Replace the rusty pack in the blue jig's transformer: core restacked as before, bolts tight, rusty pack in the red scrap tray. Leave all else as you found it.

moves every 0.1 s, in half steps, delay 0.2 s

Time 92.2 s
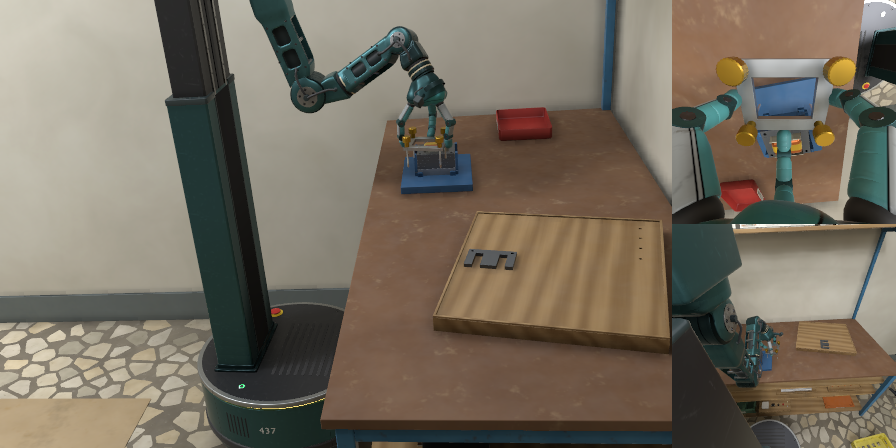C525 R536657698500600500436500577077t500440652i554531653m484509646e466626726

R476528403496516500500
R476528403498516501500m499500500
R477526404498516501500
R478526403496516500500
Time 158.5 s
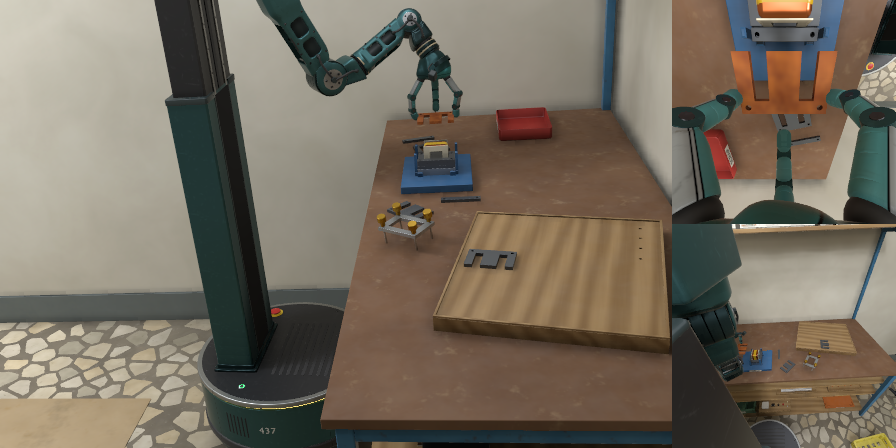C525 R548655759500600500421500562077t500439652i553531652m483510647e477621745

Rt500526498i466481494m496502501
Ri465481494m498501501
Rt500529497i462479492m502499499 B501500503
Rt500530496i461478491m504498498 B502500514
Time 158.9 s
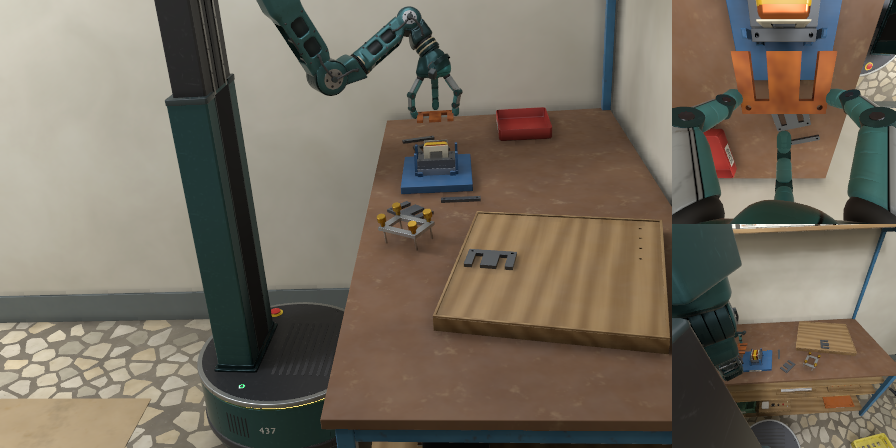C525 R548654759500600500421500562080t500439652i553531652m480512647e477621745

B505500529
B508500545
Ri462479492m500500501 B510501557
R502500504 B511501566
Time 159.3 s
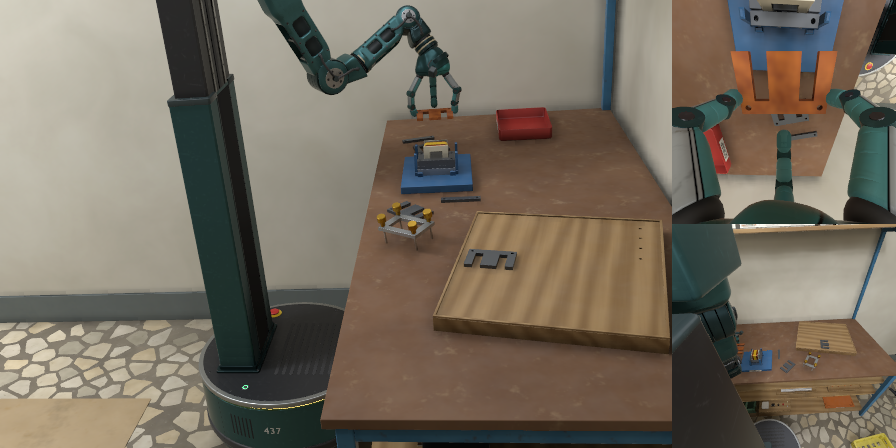C525 R547654767500600500417500556077t500439652i553531652m483510646e478621749

R499498503t500528497i463479493m498501501 B512501571
Ri464480493 B513501573
Rt500526498i465481494m497501501 B513501572
Ri465481494 B512501568
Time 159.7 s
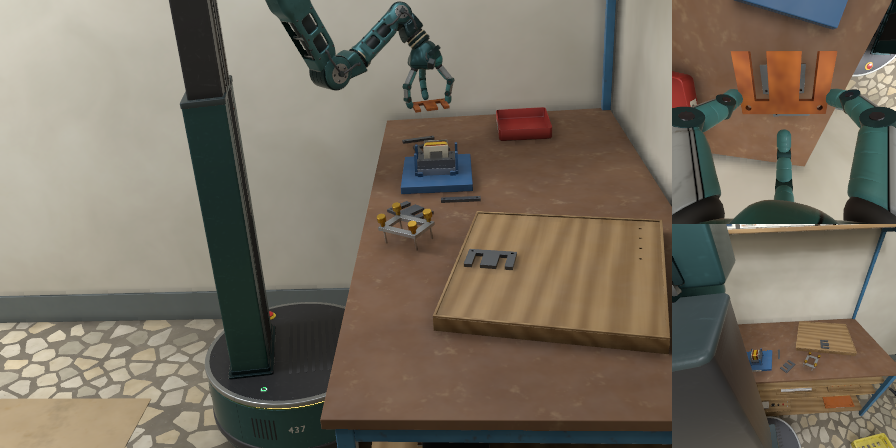C525 R543654792500600500407500537078t500439652i553531652m482510647e479621759

Rt500527497i464480493m499500500 B511501560
Rt500528497i463480492m502499499 B509500548
Rt500529497i462479492 B506500534
Ri462479492m502499499 B503500519
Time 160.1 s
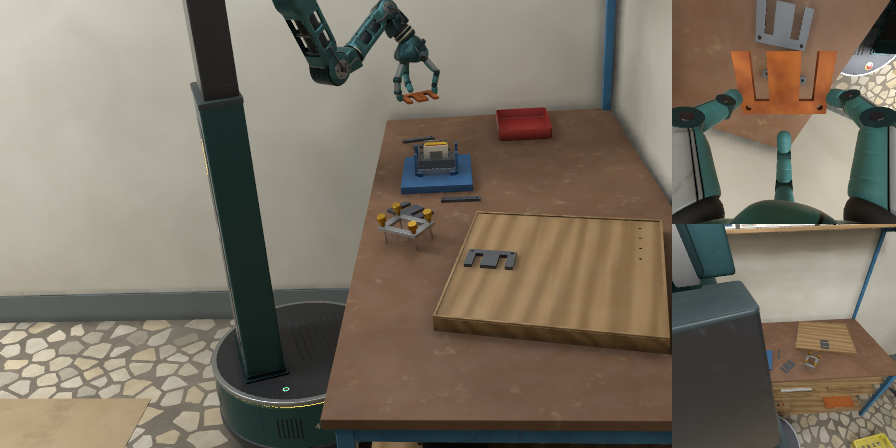C525 R536655812500600500402500520079t500439652i553531652m481511647e479621768

Ri462479492
R500498496i462479492
Rt500528497i463480493m499500501
R502498499
